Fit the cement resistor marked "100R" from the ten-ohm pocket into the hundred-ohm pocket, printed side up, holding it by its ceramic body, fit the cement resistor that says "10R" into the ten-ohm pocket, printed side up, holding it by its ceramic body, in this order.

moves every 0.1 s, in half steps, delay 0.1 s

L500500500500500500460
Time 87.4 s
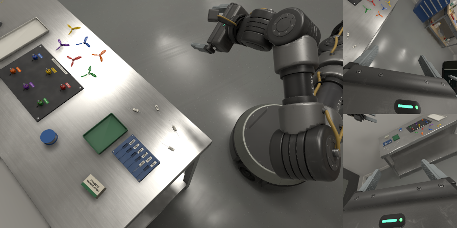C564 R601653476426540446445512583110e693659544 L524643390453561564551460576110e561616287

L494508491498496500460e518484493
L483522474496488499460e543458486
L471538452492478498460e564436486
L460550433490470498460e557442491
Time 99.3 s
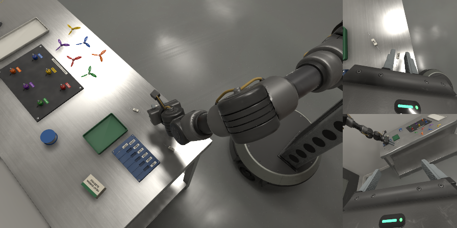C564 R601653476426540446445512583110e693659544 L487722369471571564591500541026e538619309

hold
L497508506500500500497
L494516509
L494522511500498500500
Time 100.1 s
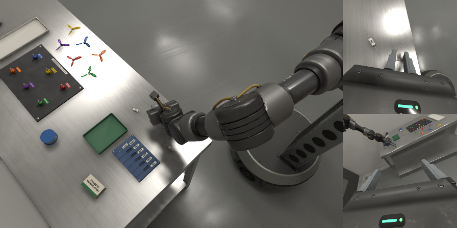C564 R601653476426540446445512583110e693659544 L486727371470571564591500542017e538625307

L500502500
hold
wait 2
L500500500500500500497
hold
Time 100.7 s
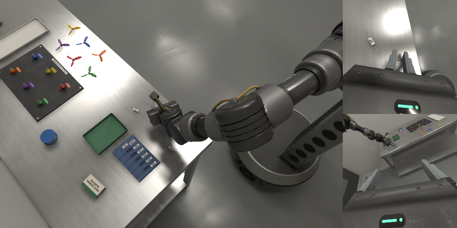C564 R601653476426540446445512583110e693659544 L486727371470571564591500542014e538626307

L500500500500500500497
hold
L502500500500500500497
hold
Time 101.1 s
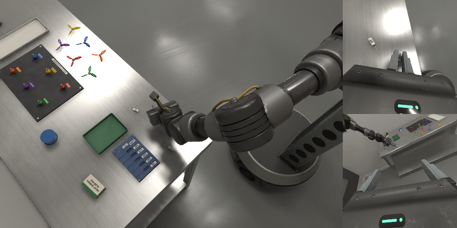C564 R601653476426540446445512583110e693659544 L486728371470571564591500542008e538626307

hold
hold
L500494500
L500488500e496482511
L498478500500496500500e498472512
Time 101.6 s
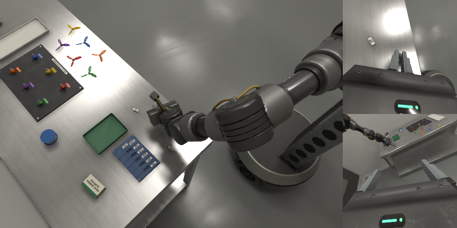C564 R601653476426540446445512583110e693659544 L486726371470571564591500542008e538625308

L499470496500490500500
L496464491500482500500
L496468479500472500500
L494476468500464500500
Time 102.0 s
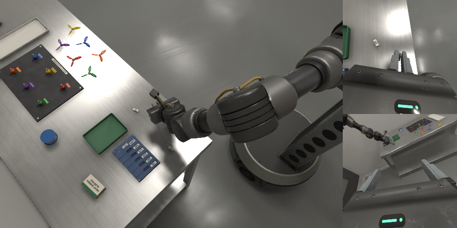C564 R601653476426540446445512583110e693659544 L485721369465571561587500550008e538619309

L492486460500460500500
L488494455500460500500
L488498455500460500500
L489500453500458500500
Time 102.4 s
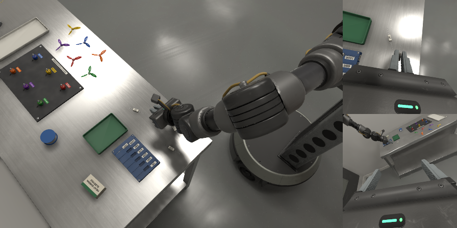C564 R601653476426540446445512583110e693659544 L483718361450571550570500571008e540613309

L489500453500458500500
L489500453500458500500
L491500453498460500500
L491500453498460502500e498490508
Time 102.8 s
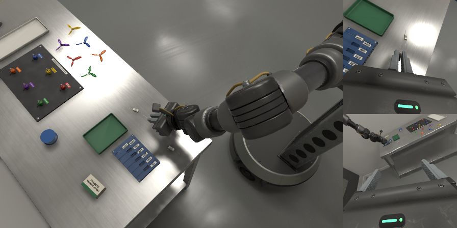C564 R601653476426540446445512583110e693659544 L481719352438571533546499589008e541612308

L490498455500460502500
L491500453500458500500
L491500453500458500500
L491500453500458500500
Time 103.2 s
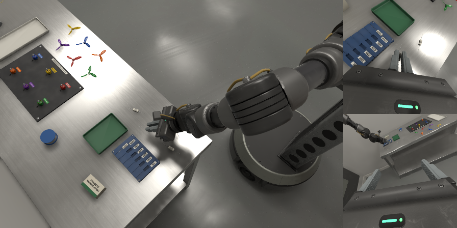C564 R601653476426540446445512583110e693659544 L479719342431571514520500598008e541610309

L491500453500460500500
L491500453498460500500
L491500451498458500500
L491500451500458500500e487510514
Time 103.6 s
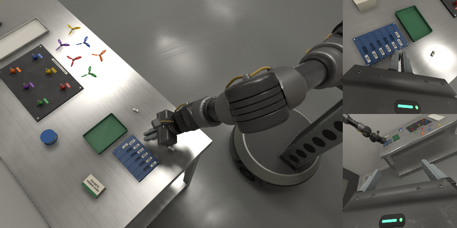C564 R601653476426540446445512583110e693659544 L477719333430571494492500600008e540610310

L491500451500458500500
L491500453500458500500
L493498454500458500500
L493500452498458500500
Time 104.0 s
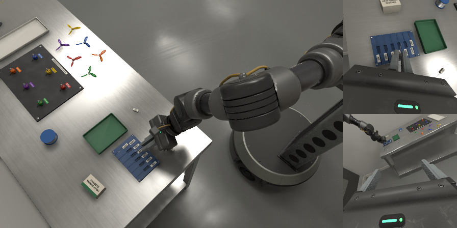C564 R601653476426540446445512583110e693659544 L475719322435571472460499592008e538614312

L493502454498460498500
L492506456500460498500
L493512464500464500500e484536511
L497520473500472500500
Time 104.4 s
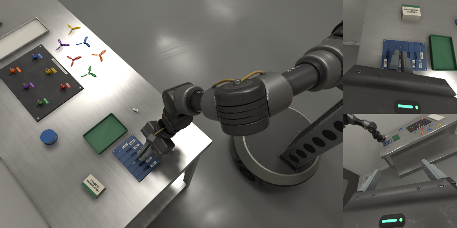C564 R601653476426540446445512583110e693659544 L473720314445571456437499578008e535621313

L499526484498482500500
L500520492
hold
L500500500500498500500
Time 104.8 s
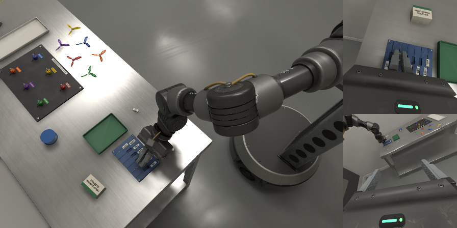C564 R601653476426540446445512583110e693659544 L473724312449571451431500572008e533625315

hold
L502500500500500500500
hold
hold
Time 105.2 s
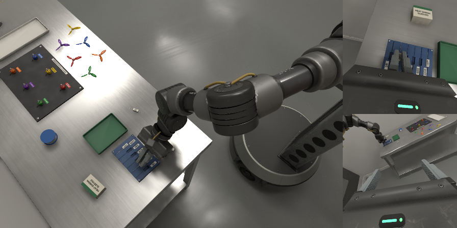C564 R601653476426540446445512583110e693659544 L473724312449571451431500572008e533625315

L500502500
L500504500
L500506500
L500508500
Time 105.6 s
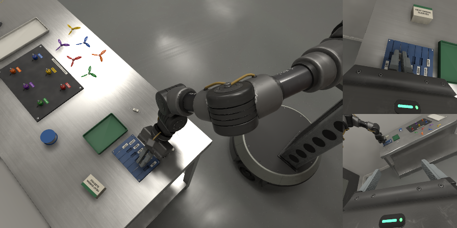C564 R601653476426540446445512583110e693659544 L473724312449571451431500572008e533626315

L500508500
L500508500
hold
hold
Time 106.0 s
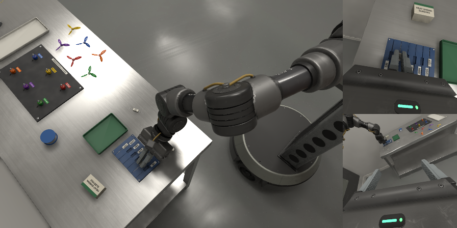C564 R601653476426540446445512583110e693659544 L473726312449571451431500572008e532627316

hold
L502500500500500500518
hold
L500500500
hold
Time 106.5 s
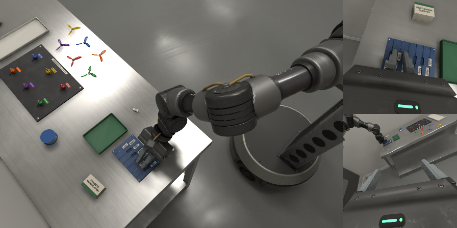C564 R601653476426540446445512583110e693659544 L473726312449571451431500572026e532627316

L500496500
L500486500
L502472502
L503454505
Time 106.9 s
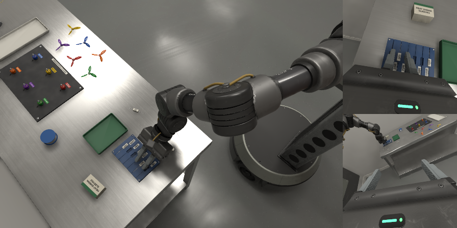C564 R601653476426540446445512583110e693659544 L473725312449571451431500572026e532626316

L512438511
L524426521
L535424531
L537426538
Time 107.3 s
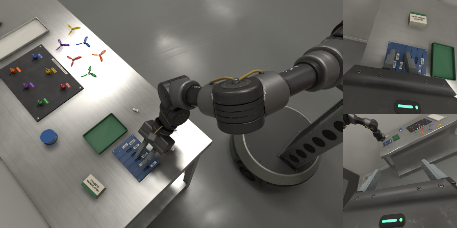C564 R601653476426540446445512583110e693659544 L475714314449571451431500572026e535618314

L538436536
L531448530500500500500e507444528
L523466519e504452529
Le500474518
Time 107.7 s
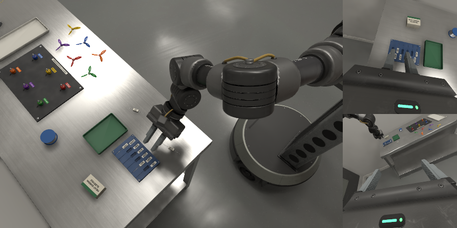C564 R601653476426540446445512583110e693659544 L483701321449571451431500572026e537607318

hold
hold
L500500500
hold
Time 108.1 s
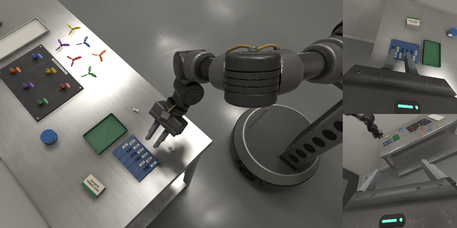C564 R601653476426540446445512583110e693659544 L484699322449571451431500572026e537604320

hold
hold
hold
hold
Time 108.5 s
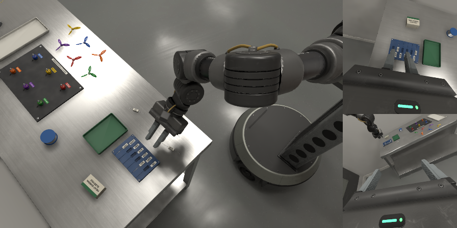C564 R601653476426540446445512583110e693659544 L484699322449571451431500572026e537603320

hold
hold
hold
L500500500
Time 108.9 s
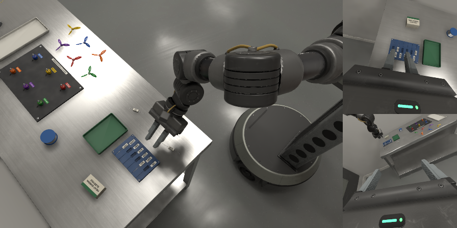C564 R601653476426540446445512583110e693659544 L484699322449571451431500572026e537603320

hold
hold
hold
hold
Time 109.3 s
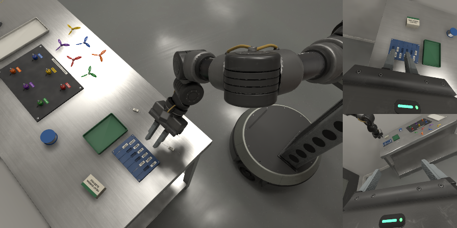C564 R601653476426540446445512583110e693659544 L484699322449571451431500572026e537604320

done
